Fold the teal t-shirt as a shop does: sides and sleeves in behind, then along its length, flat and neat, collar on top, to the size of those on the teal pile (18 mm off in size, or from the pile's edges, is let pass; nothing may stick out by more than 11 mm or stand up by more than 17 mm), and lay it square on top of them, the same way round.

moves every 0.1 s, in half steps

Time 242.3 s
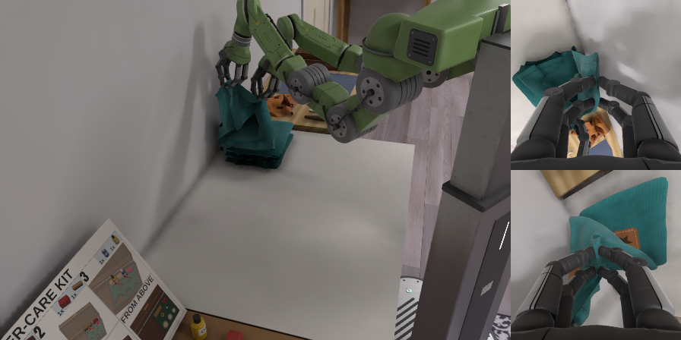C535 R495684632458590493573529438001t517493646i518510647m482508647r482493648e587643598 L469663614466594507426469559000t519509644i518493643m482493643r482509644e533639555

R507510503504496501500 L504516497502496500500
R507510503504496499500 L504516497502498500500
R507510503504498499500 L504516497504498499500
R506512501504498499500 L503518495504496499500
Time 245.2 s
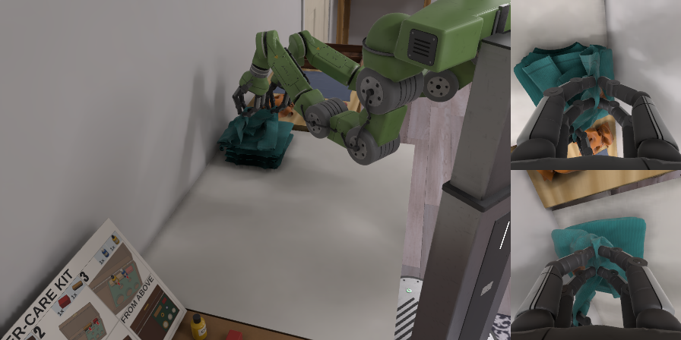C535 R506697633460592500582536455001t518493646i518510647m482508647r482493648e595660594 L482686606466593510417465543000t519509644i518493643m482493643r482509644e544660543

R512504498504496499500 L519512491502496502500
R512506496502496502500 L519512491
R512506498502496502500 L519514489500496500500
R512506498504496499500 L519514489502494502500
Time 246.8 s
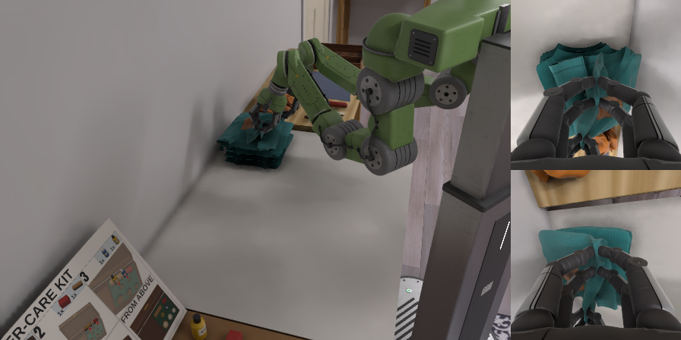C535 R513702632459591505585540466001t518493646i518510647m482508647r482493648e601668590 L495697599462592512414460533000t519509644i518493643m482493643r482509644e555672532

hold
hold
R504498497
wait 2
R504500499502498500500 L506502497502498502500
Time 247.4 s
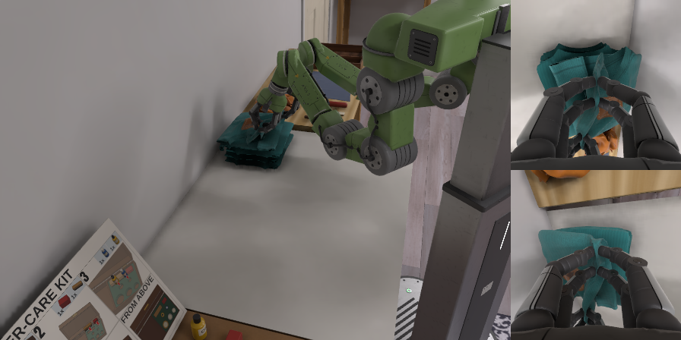C535 R513702632459591505585540466001t518493646i518510647m482508647r482493648e601668590 L495697599462592512414460533000t519509644i518493643m482493643r482509644e555672532

R506500499 L508504497
R506500497500498502500 L512506496502498502500
R508502499500498502500 L513506494
R508502499502498502500 L513506494502498500500
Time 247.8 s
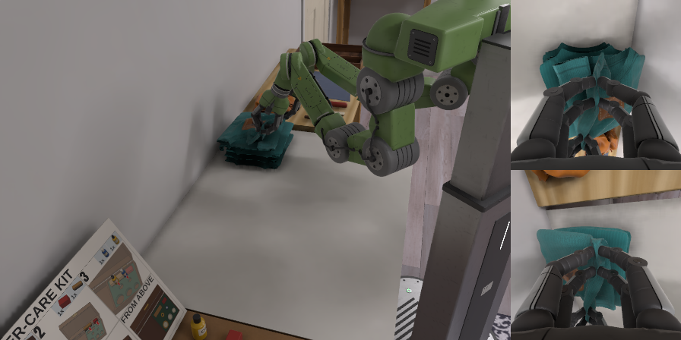C535 R514703632459591505585541467001t518493646i518510647m482508647r482493648e602670590 L497698599461591513414459531000t519509644i518493643m482493643r482509644e557673530

R508500499 L513506494504498501500
R508500497502498500500 L515508494504498501500
R508502497502496502500 L515508494
R508502499502496502500 L515508494502498500500
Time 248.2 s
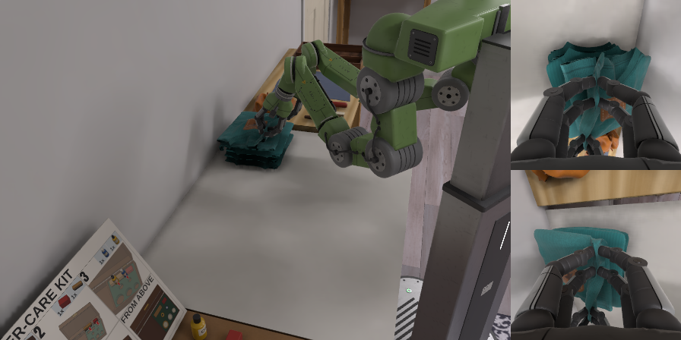C535 R515703631458591506586542470001t518493646i518510647m482508647r482493648e604671589 L499700597461591515414458529000t519509644i518493643m482493643r482509644e559675527

R510500498 L515508494504496499500
R510500498502498500500 L515508494
R508502497 L515506494502498500500
R508502497502498500500 L515506494
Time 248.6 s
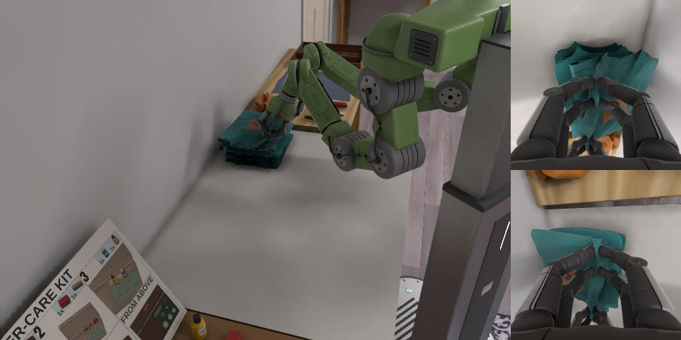C535 R516704631458590506586542471001t518493646i518510647m482508647r482493648e605672588 L502702596461591516413458526000t519509644i518493643m482493643r482509644e561677524

R508500499502498500500 L515504494502498500500
R508500499502498500500 L513504494502498500500e505510493
Re502500500 L511504494e503514495
R506500497 L512504496502498500500e504510499
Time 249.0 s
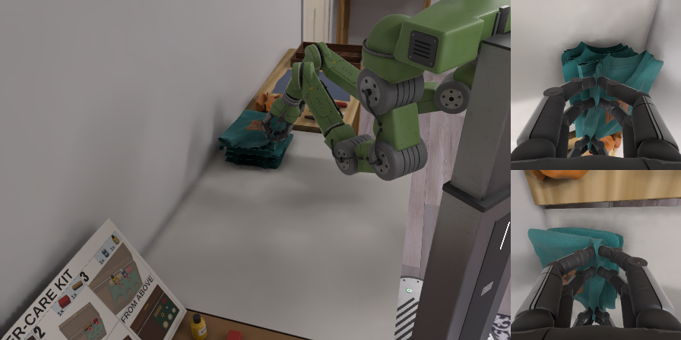C535 R517704631458590507586542473001t518493646i518510647m482508647r482493648e606673588 L505704595461590517413457525000t519509644i518493643m482493643r482509644e562679522

R506498499502498500500 L510502497e504502497
Le502500500
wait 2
L502498500
hold
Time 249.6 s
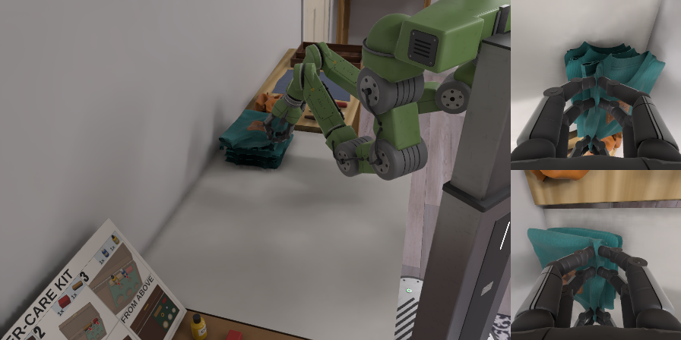C535 R518705631458590507587542474001t518493646i518510647m482508647r482493648e606673588 L506704595461590517413458524000t519509644i518493643m482493643r482509644e563679522

hold
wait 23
R504500497 L506500497
R506500497 L508500497
R508498499 L510498497
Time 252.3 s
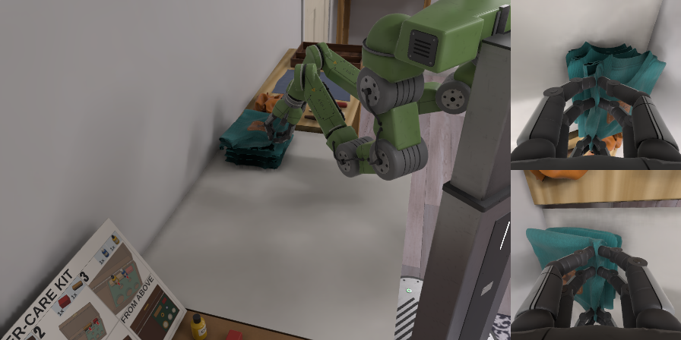C535 R518705631458590507587542474001t518493646i518510647m482508647r482493648e606673588 L507704595461590517413458524000t519509644i518493643m482493643r482509644e563679521

R508498499 L510498497
R508500499 L512500498
R508500499 L512502498
R508500499498502500500 L512502496
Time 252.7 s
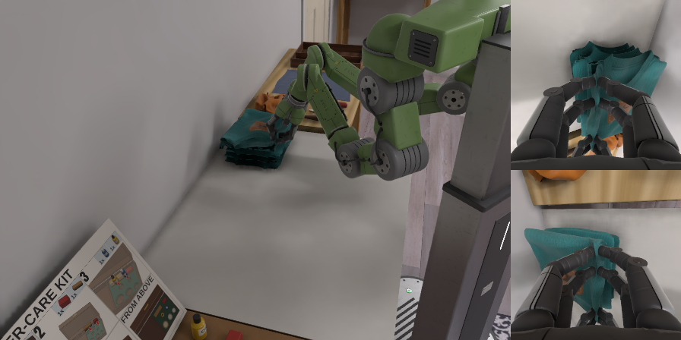C535 R519705631458590507587542474001t518493646i518510647m482508647r482493648e607674587 L509705594461590517413457524000t519509644i518493643m482493643r482509644e564679520

R508500499 L511500494
R508500499500500500500 L512500496
R508500499 L510500497
R508500499 L510500497
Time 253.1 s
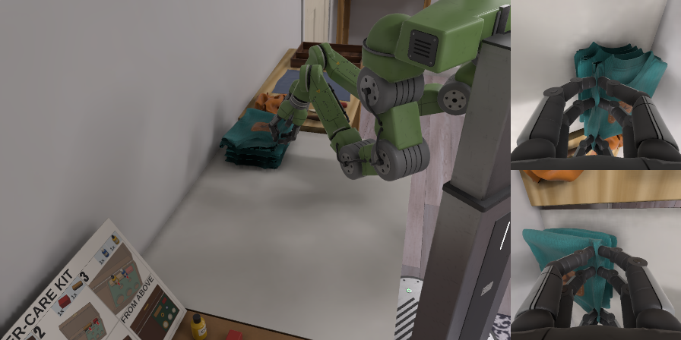C535 R521705630458590507587542473001t518493646i518510647m482508647r482493648e608675587 L510705593461590517413457524000t519509644i518493643m482493643r482509644e565680519

L508500497500502500500
L506500499
R504498497
hold
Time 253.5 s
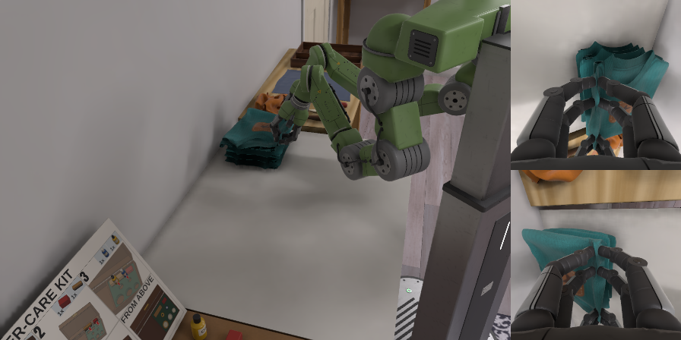C535 R521705630458591507587542473001t518493646i518510647m482508647r482493648e609675587 L511705593461590517413458525000t519509644i518493643m482493643r482509644e565680519

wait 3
L502498498
L500498498
hold
L502500498
hold
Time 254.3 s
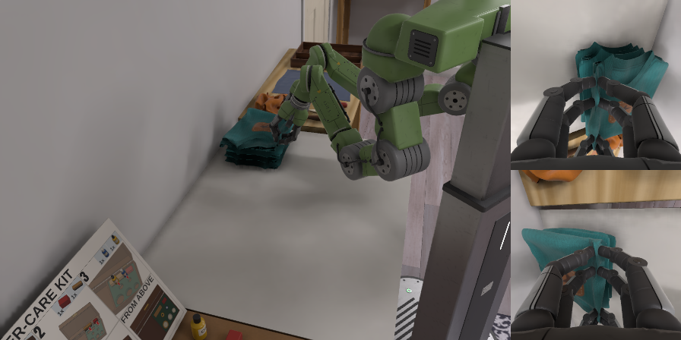C535 R521705630458591507587542473001t518493646i518510647m482508647r482493648e609675587 L511705593461590517413458525000t519509644i518493643m482493643r482509644e565680518

hold
L502498500
Rt500531480i500457468m500457467r500543465
R504498499t500518490i500472484m500473484r500527482
R506498499t500501498i500494497m500496497r500504496
R508498499t500493500i500505500m500507500r500493499
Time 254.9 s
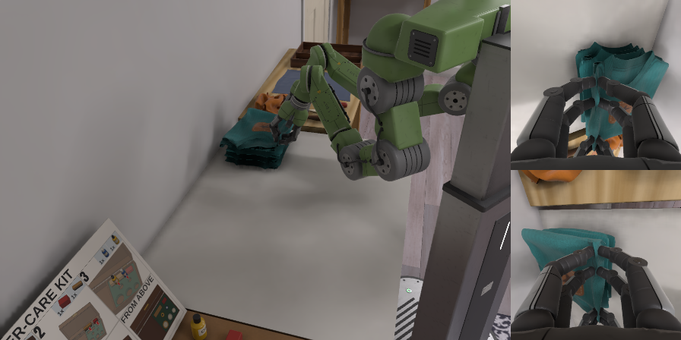C535 R522705630458591507587542473002t518491646i518509646m482507646r482492647e609675587 L511705593461590517413458525000t519509644i518493643m482493643r482509644e565680518

R508498497t500495500i500504500m500506500r500495499
R506498497t500491500i500509500m500511500r500490499
R506498497t500495500i500505500m500506500r500494500
R508498499t500494500i500506500m500507500r500493500
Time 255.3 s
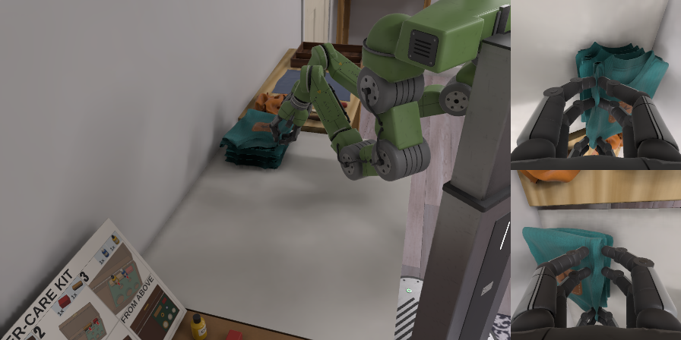C535 R523705630458591507587542473018t518482646i518517646m482517646r482483646e610676587 L511705593461590517413458525000t519509644i518493643m482493643r482509644e565680518

R508498499i500504500
R508498497t500496500i500505500m500505500r500495500
R506498497t500495500i500505500m500505500r500495500
R506498497t500495500i500505500m500505500r500495500
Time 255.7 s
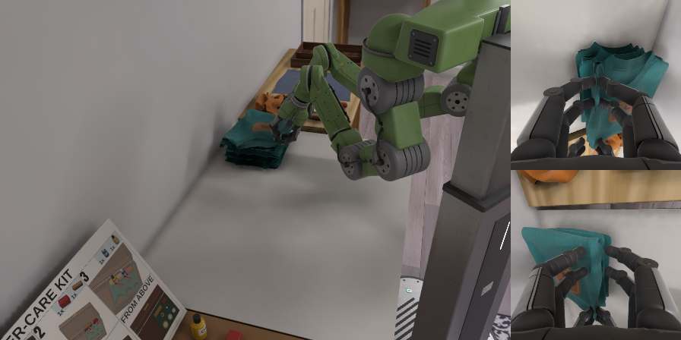C535 R524705630458590507587542473029t518477646i518522646m482522646r482478646e610676586 L511705593461590517413458525000t519509644i518493643m482493643r482509644e565680518

hold
hold
hold
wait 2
R502494500t500497500i500503500m500503500r500497500
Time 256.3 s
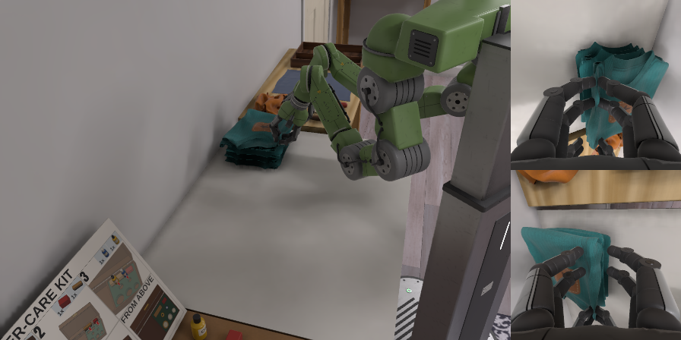C535 R524705630458591507587542473034t518475646i518525646m482525646r482475646e611676586 L511705593461590517413458525000t519509644i518493643m482493643r482509644e565680518

R502490500i500504500
R502486500t500495500i500506500m500506500r500494500
R502484500t500498500i500503500m500503500r500497500
R500482498t500494500i500506500m500506500r500493500
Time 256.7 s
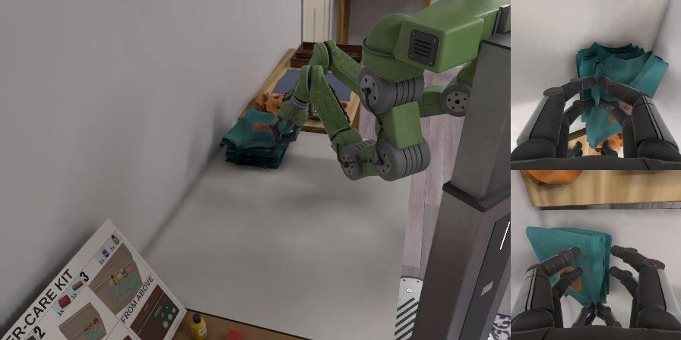C535 R524702630458591507587542473043t518470647i518530647m482530646r482470646e610675586 L511705593461590517413458525000t519509644i518493643m482493643r482509644e565680518

R500480498t500497500i500503500m500503500r500497500
R500478498t500493500i500507500m500507500r500493500
R500476500t500498500i500503500m500503500r500498500
R498474500t500493500i500507500m500507500r500493500
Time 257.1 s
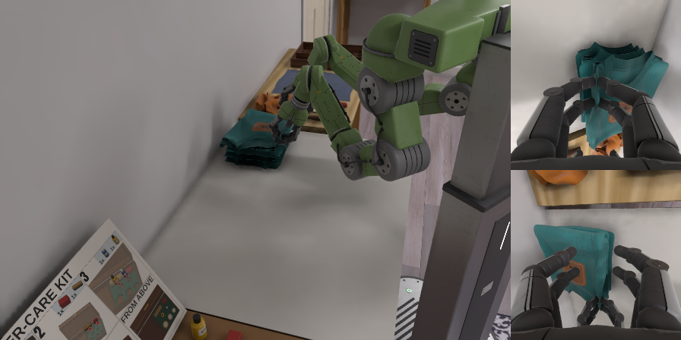C535 R523697630458591507587542473054t518465647i518535647m482535646r482465646e609673587 L511705593461590517413458525000t519509644i518493643m482493643r482509644e565680518

R494472499500502498500t500498500i500503500m500503500r500497500
R488470500t500493500i500507500m500508500r500492500
R482466503500502498500t500498500i500502500m500502500r500497500
R476466504497502496500t500493500i500507500m500507500r500493500
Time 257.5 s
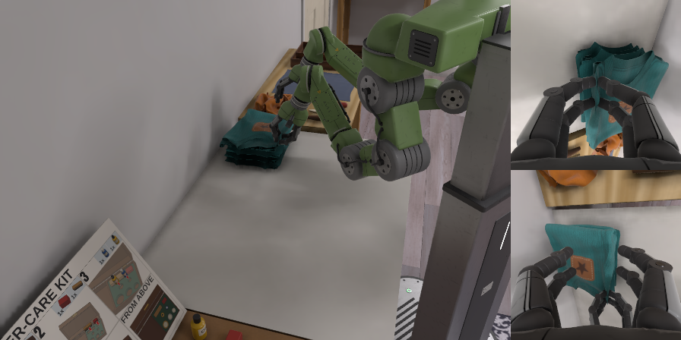C535 R520691630460591507587540472065t518459647i518540647m482541646r482459646e605669589 L511705593461590517413458525000t519509644i518493643m482493643r482509644e565680518

R470464505497502496500t500498500i500503500m500502500r500498500
R470466503497502496500t500493500i500508500m500507500r500493500
R470470503497502496500t500498500i500502500m500502500r500498500
R470474505497504496500t500493500i500507500m500507500r500493500
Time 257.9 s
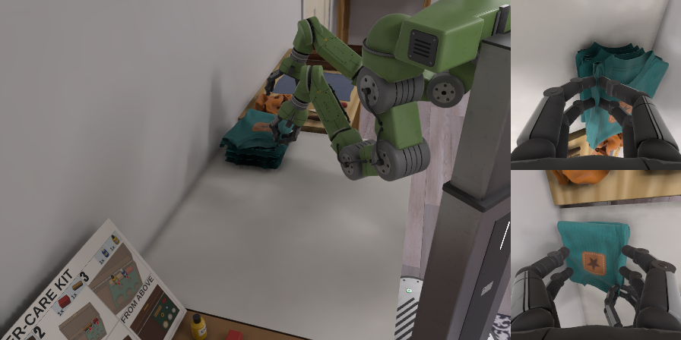C535 R513684631463593505588537469076t518454647i518546647m482546646r482454647e597659592 L511705593461590517413458525000t519509644i518493643m482493643r482509644e565680518

R470476505499506496500t500498500i500502500m500503500r500498500
R472480502499506496500t500493500i500507500m500508500r500492500
R472482502499504496500t500498500i500502500m500502500r500498500
R472484502499504496500t500493500i500507500m500507500r500493500
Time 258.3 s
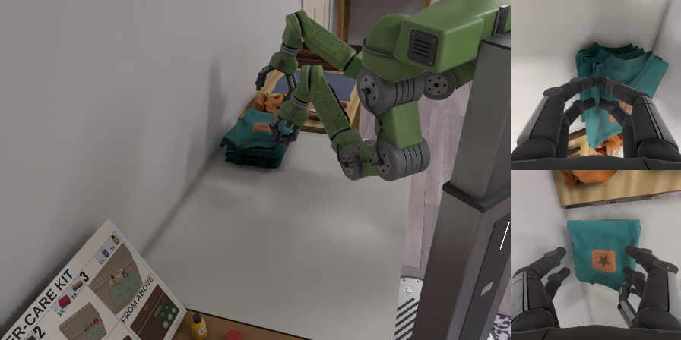C535 R506681632467594506588533466086t518448647i518551647m482551647r482449647e591650593 L511705593461590517413458525000t519509644i518493643m482493643r482509644e565680518

R474486502497504496500t500499500i500502500m500501500r500499500
R476490504498504498500t500494500i500507500m500506500r500493500
R482492503500504498500t500491500i500510500m500509500r500490500
R492494501i500509500m500509500
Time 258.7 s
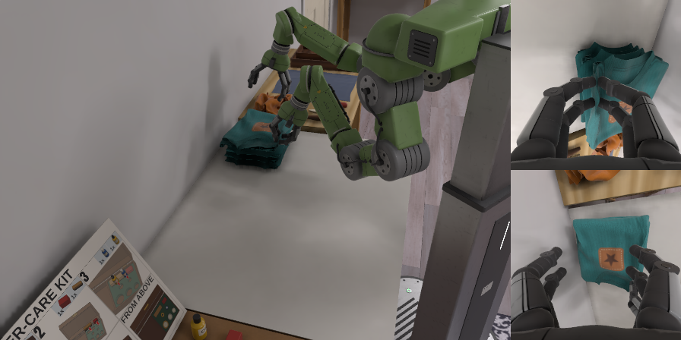C535 R501679633470595505588530462103t518440647i518560647m482559647r482440647e586642595 L511705593461590517413458525000t519509644i518493643m482493643r482509644e565680518

hold
hold
hold
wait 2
R502498498
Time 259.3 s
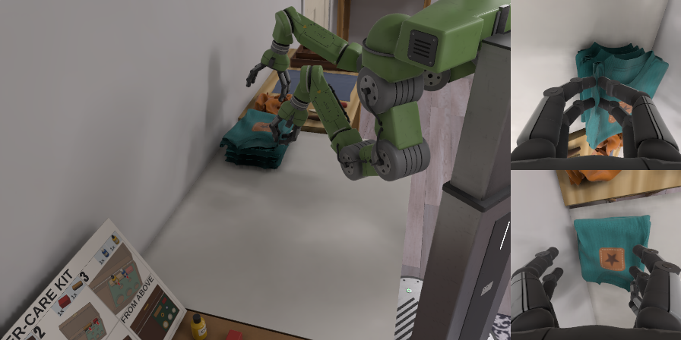C535 R501679633470595506588530463109t518437647i518563647m482562647r482437647e585641595 L511705593461590517413458525000t519509644i518493643m482493643r482509644e565680518

hold
L502500498
R504498499 L502502498
L502502498498498500500
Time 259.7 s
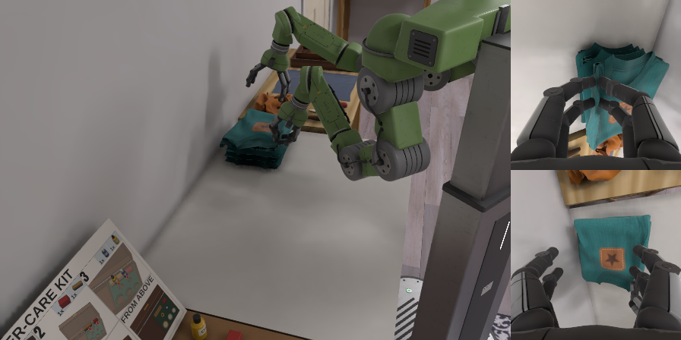C535 R501679633470595506588530463109t518437647i518563647m482562647r482437647e585641594 L511706593461590517413458525000t519509644i518493643m482493643r482509644e565680518

L502502498
hold
L502502498t500473483i500537473m500537473r500462473
Lt500481490i500526485m500526485r500473484
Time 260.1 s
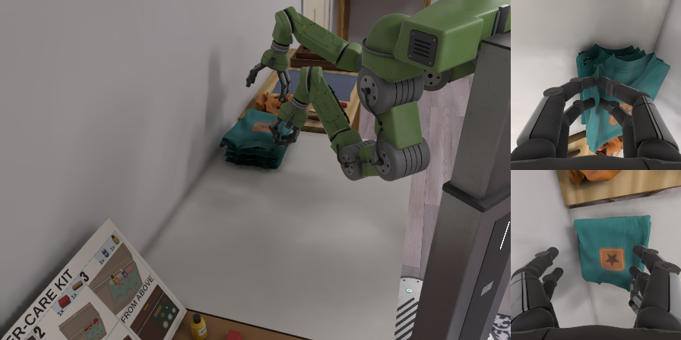C535 R501679633470595506588530463109t518437647i518563647m482562647r482437647e585641594 L511707593461591516413458524000t519509644i518493643m482493643r482509644e565680518

L502500500t500498499i500504498m500504498r500494498
Lt500507502i500491503m500491503r500507502
Lt500509502i500489503m500489503r500509502
Lt500509503i500487504m500489503r500510503
Lt500504501i500494501m500494501r500505501
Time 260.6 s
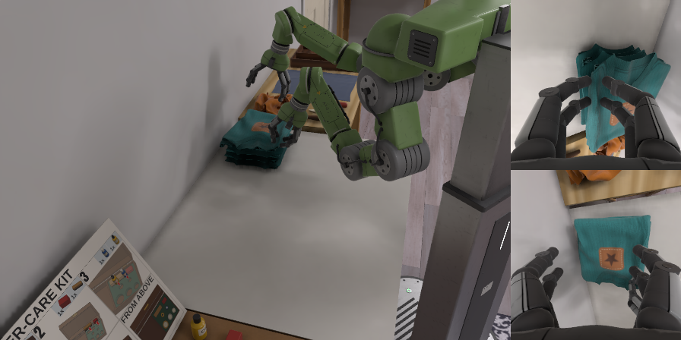C535 R501679633470595506588530463109t518437647i518563647m482562647r482437647e585641594 L511707593461591516413458524017t519517647i518484646m482484646r482516646e565680518

Lt499500500i500499500m500499500
Lt500501500i500499500m500499500r500501500
Lt500501500i500499500
Lt500503500i500497500m500497500r500503500
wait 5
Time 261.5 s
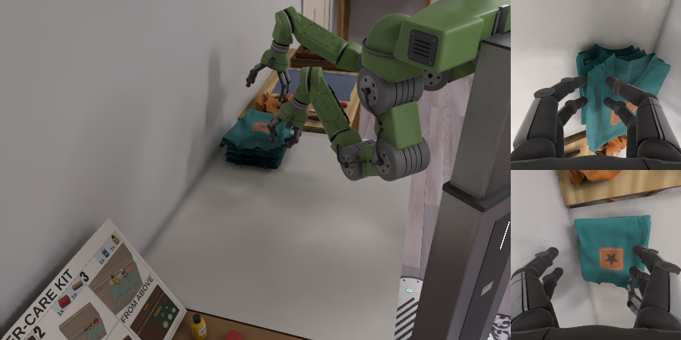C535 R501679633470595506588530463109t518437647i518563647m482562647r482437647e585641594 L511707593461591516413458524026t518521647i518479647m482479647r482521646e565680518

L504494499t500503500i500497500m500497500r500503500
L504490497m500498500
L506486497t500506500i500494500m500494500r500506500
L506484497t500502500i500498500m500498500r500502500
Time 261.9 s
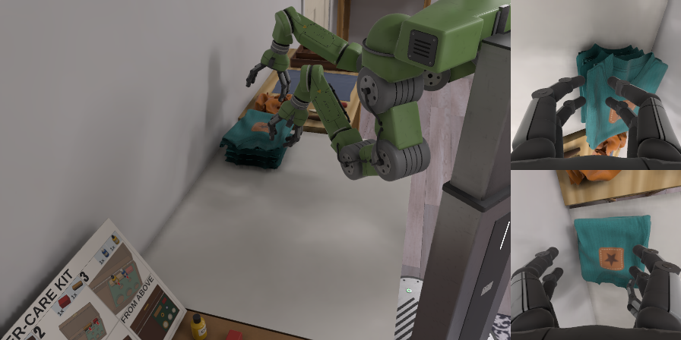C535 R501679633470595506588530463109t518437647i518563647m482562647r482437647e585641594 L511705593461591516413458524034t518525647i518475647m482475647r482525647e565680518

L506482499t500506500i500494500m500493500r500506500
L504480499t500502500i500498500m500498500r500502500
L504478497t500507500i500493500m500493500r500507500
L502474498502500500500t500501500i500498500m500498500r500502500
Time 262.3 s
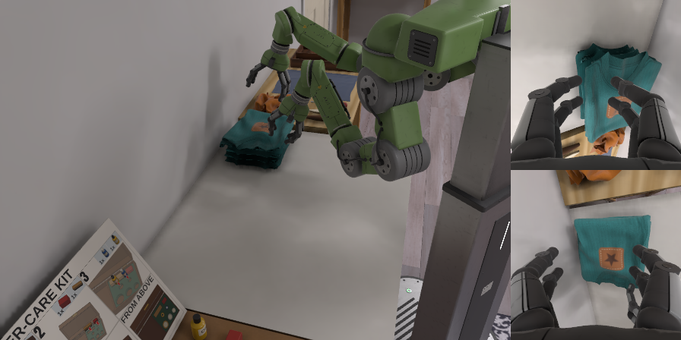C535 R501679633470595506588530463109t518437647i518563647m482562647r482437647e585641594 L512700592461591516413458524044t518530647i518471647m482470647r482530647e565678519

L500472498t500506500i500493500m500493500r500507500
L498470498498502498500t500501500i500498500m500498500r500502500
L492466499t500507500i500493500m500493500r500507500
L484464500498502498500t500502500i500498500m500498500r500502500
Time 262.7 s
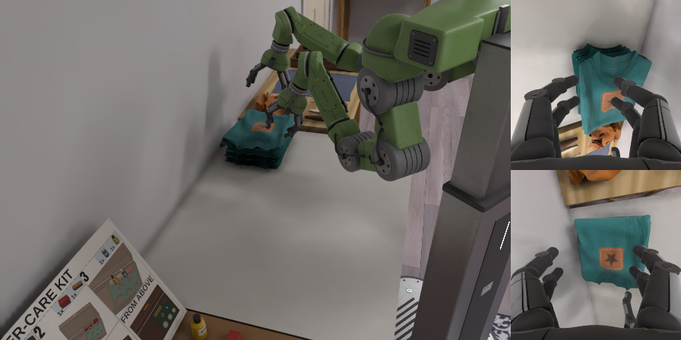C535 R501679633470595506588530463109t518437647i518563647m482562647r482437647e585641594 L510694592462591516413459526053t518535647i518466647m482466647r482534647e564675521

L476464500497502496500t500507500i500493500m500493500r500507500
L472464500495502497500t500502500i500498500m500498500r500502500
L470466501495502497500t500507500i500493500m500493500r500507500
L470468501496504499500t500502500i500498500m500498500r500502500
